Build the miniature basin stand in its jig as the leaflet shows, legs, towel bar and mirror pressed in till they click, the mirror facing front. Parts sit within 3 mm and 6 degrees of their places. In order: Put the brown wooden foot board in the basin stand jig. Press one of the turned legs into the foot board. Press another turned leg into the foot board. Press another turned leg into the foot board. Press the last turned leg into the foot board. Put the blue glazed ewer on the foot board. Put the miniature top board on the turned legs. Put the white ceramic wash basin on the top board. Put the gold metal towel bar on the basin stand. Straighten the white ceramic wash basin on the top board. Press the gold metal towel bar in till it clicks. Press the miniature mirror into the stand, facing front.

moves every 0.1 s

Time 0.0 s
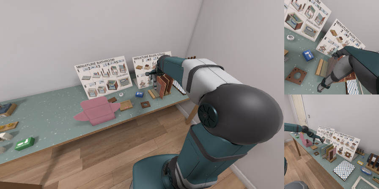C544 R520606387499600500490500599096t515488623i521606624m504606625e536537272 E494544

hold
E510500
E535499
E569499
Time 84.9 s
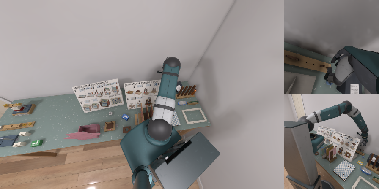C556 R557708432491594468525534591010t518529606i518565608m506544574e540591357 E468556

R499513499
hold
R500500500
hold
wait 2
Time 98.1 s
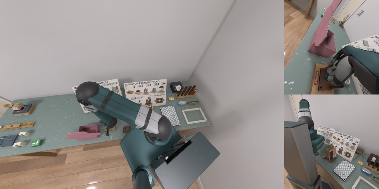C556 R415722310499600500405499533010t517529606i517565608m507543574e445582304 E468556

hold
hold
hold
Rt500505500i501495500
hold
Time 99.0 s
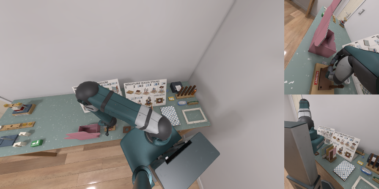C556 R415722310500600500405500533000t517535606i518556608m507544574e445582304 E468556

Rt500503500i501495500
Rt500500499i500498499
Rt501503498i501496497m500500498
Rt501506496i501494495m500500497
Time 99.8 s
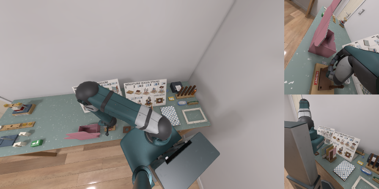C556 R414722310500600500405500533000t517535606i519554608m507544569e445582304 E468556

Rm500500497
hold
R501500499m500500497
hold
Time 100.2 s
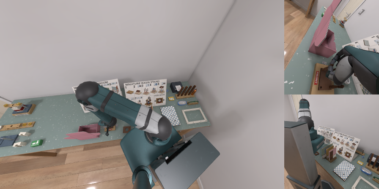C556 R415722310500600500405500533000t518535606i519554608m507544565e445582304 E468556

R501500499
Rm500501498
hold
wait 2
R501502499t501509496i502491495
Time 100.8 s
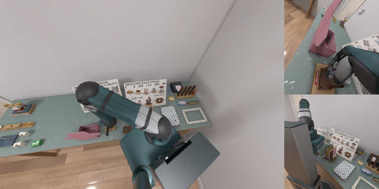C556 R415722310500600500405500533000t518535606i519554608m507545563e445582304 E468556

R501505499t502515492i503486491m500500501
R502507499t502519488i504482487
R502508499500500499500
Rm500500499
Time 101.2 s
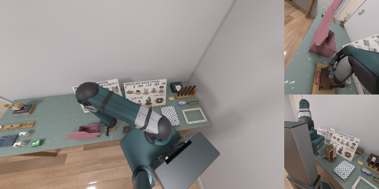C556 R414723310499600500405499532000t518536605i519555608m507545564e444583304 E468556

Rt503519489
R503507500
hold
R502506500
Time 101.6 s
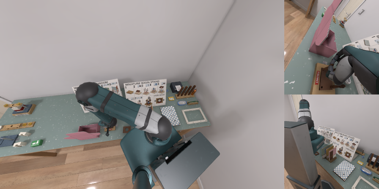C556 R414723310499600500405499532000t518536605i519555608m507545563e444583304 E468556

R502504500
R501501500t502515492i503485491
Rt501505498i501495498
Rt500499500i500501500
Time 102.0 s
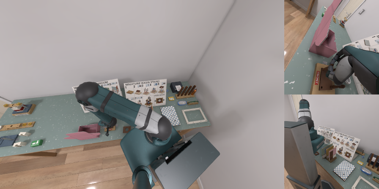C556 R415723310500600500405500532000t518536606i519555608m507545563e444582304 E468556

Rt500496500i500503499
Rt500495500i500504499
Ri499503500
Rt500501500
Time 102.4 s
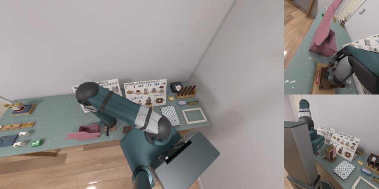C556 R415723310500600500405500532005t518531606i519559607m507545563e444583304 E468556

Rt500501500i499503500m500499504
R500498500t500498500i500505500m500499506
R500491500t500497501m499500507
R500484500i500503500m499500506
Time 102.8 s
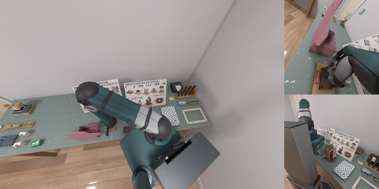C556 R415722310500600500405500532008t518530606i518563608m507544568e445581303 E468556

R500482500m500500505
R501485500m500500504
R500491500
hold
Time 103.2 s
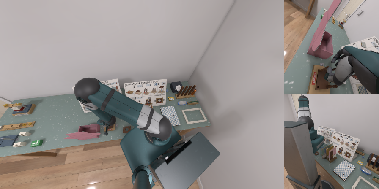C556 R415716310500600500405500532009t518530607i518565608m506544574e448575303 E468556

hold
hold
R503487503500501500500
R508475508500502500500
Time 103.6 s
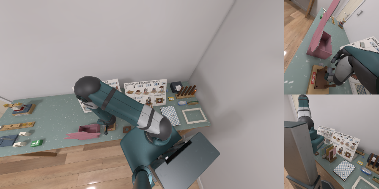C556 R416712311500600500406500533009t518530607i518565608m506544574e449573302 E468556

R518472520500506499500
R529476531499511498500
R534478538499514497500
R536479540499514497500
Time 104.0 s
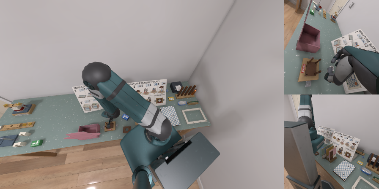C556 R428702323503600498412503548009t518530607i518565608m506544574e460562308 E468556

R537479541499515497500
R538479541499515497500
R537479542499516498500
R537480542499516498500
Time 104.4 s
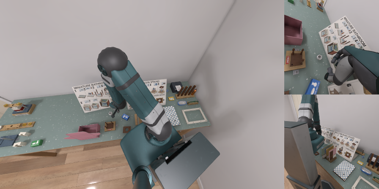C556 R442693339504600495425506566009t518530607i518565608m506544574e474553314 E468556

R538480542498516497500
R539479543498516497500
R539478543499516498500
R540479543499515498500
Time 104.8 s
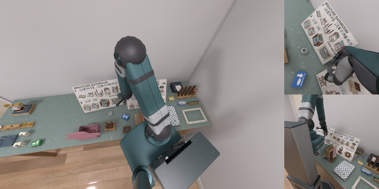C556 R458684355505599491442510581009t518530607i518565608m506544574e489546316 E468556

R540479542498515498500
R540479543498515498500
R539479543498514498500
R540479542498513498500
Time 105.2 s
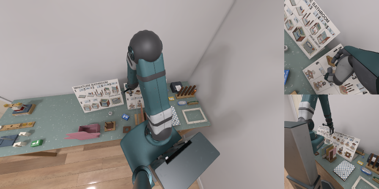C556 R473676371505599486461515591009t518530607i518565608m506544574e500542316 E468556

R540479542498513498500
R541479542498513499500
R541479542498512499500
R541480541498511499500
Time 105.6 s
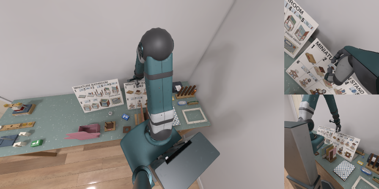C556 R488667388504598482478518596009t518530607i518565608m506544574e508541317 E468556

R542482541497511499500
R544486540497511499500
R546491538498511499500
R546496535498511500500
